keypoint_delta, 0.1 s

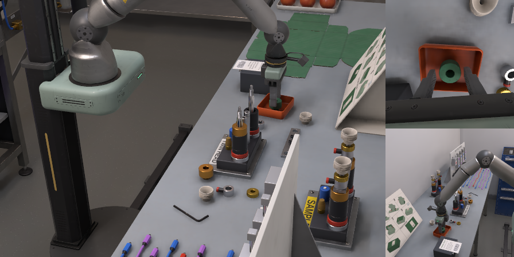R 228 956 1825, 1 100 0, -31 0 -95, 50. Base. Camera 999, -2 50 87, 100 4 0

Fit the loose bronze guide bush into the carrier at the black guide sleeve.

R499467497498500501499500501 B500500500
